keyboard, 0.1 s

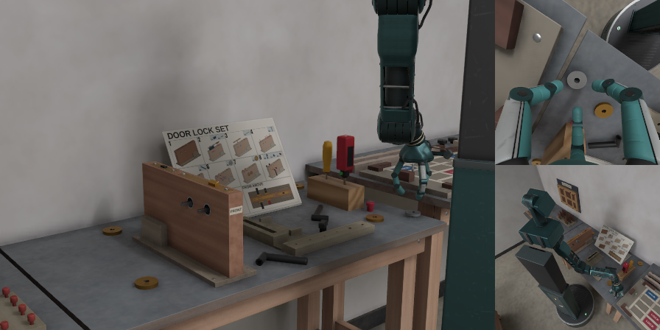R 499 512 1811, 0 100 0, -79 0 -62, 53, tips 0 -35 153, 30 18 153, -30 17 153. Base. Camera 592, 0 23 97, 100 0 0

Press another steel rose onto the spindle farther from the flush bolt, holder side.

> f5
